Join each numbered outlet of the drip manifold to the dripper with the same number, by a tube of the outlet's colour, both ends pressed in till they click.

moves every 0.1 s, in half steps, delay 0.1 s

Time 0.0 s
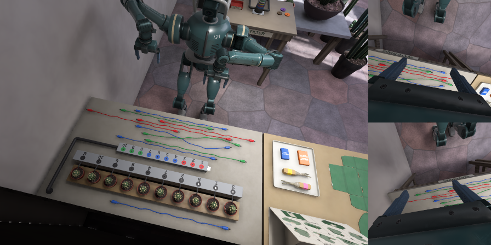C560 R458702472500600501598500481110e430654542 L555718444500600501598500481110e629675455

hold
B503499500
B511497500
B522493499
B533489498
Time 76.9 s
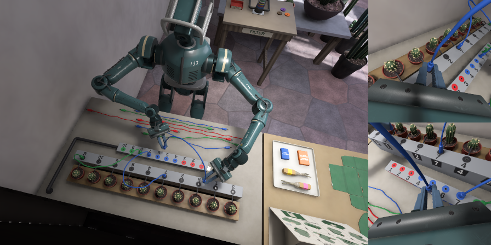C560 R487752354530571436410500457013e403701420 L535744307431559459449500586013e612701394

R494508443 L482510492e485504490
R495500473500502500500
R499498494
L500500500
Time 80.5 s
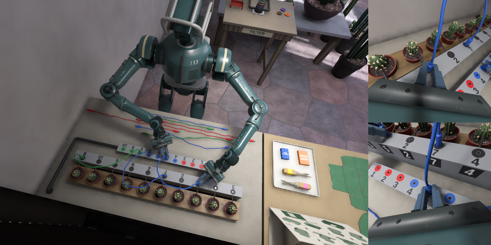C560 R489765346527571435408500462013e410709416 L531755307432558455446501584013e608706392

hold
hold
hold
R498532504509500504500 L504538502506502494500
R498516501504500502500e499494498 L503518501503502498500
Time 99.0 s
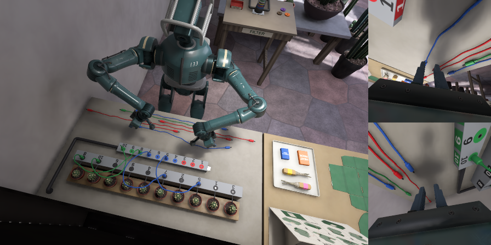C560 R435756395445583508471490405023e407673418 L562760367555584503485506599022e599687385

R526534531518488522500 L592512499511508475500e523502512
R519526524513492513500 L567510500508506482500e517500509
R510514513506496506500 L532504500504504491500e510502506
L507502500
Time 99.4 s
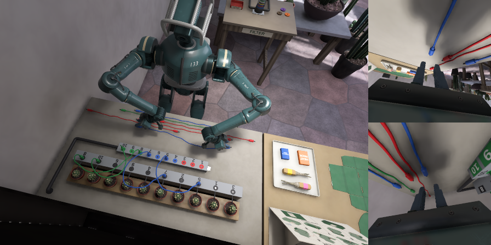C560 R441764402432572513480499402023e419679408 L582764368569572506491500600022e605688388

hold
hold
hold
hold
L498500501
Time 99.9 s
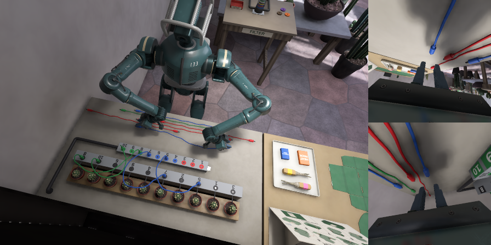C560 R441764402431571513481500402023e420680408 L582764368570571506492500600022e605688389

hold
L498500501
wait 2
R498522501501500502500 L503522501499498498500
R497542502 L504542500
R498550501501498502500 L504550500
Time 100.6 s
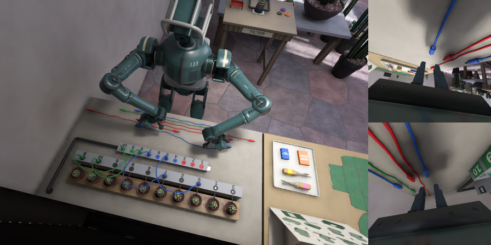C560 R441766402431571514481500402023e420681408 L582765368570571506492500600022e605689388

R500544500 L503544501
R500534500 L500534500
R500522500 L497522499
R500512500 L500510500
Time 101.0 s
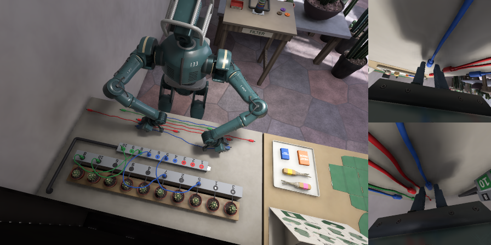C560 R441775403430570513481500402023e422688406 L583775368571570506491500600022e603694387

L500502500
hold
hold
R500504500499500498478 L500502500500498500478
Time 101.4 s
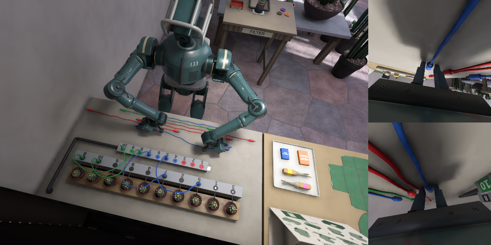C560 R441776403430570513481500402023e423689406 L583776368571570506491500600022e602695387

hold
R500504496499500498500 L499502498500500500500
hold
hold
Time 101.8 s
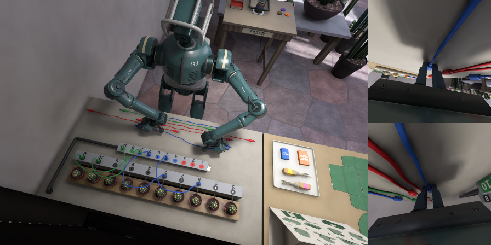C560 R441776403430570514481501402014e423689406 L583776368571570507491500600013e602695387

hold
R500488496497500495500 L498486497499500505500
R499462494493502488500 L494460497496500514500
R491442489489506478500 L480440493495498524500
R479440480485508471500 L463440485495496531500
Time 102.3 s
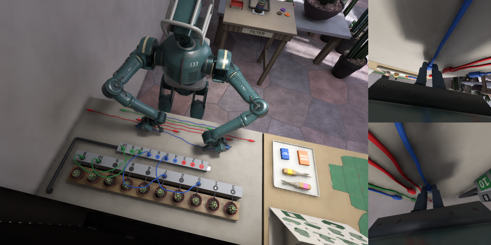C560 R441771402435575512480499402014e416682410 L582771368566575505491501600013e607690390

R467448471485510467500 L449448477495496535500
R462454467484510465500 L444454473495498535500
R461458465482510466500 L443458471494498536500
R461458465482508466500 L442458472495496538500
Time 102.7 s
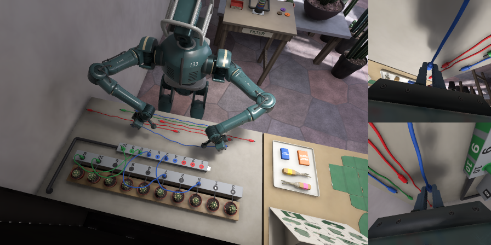C560 R434760395456590507472494404014e398675426 L571759362544590503488503599013e611686392

R461458465484508465500 L440458473495496538500
R461456465484510465500 L440456473494498536500
R461458462482510466500 L441458475494498536500
R464458459482510466500 L439462480495496538500e510488508
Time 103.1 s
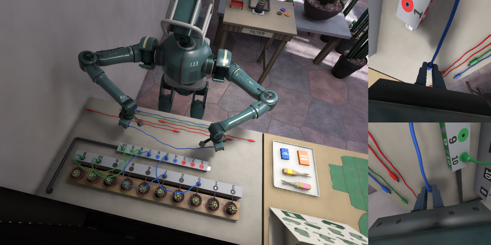C560 R426751387481598498463490408014e386675443 L558750356518598500484503599013e613684394

R463458457484508465500 L436466487493496539500e510492508
R465456456484508465500 L433468493492496537500
R466458455482510466500 L432472499494498536500
R467460452482510466500e491506524 L429474502495498538500
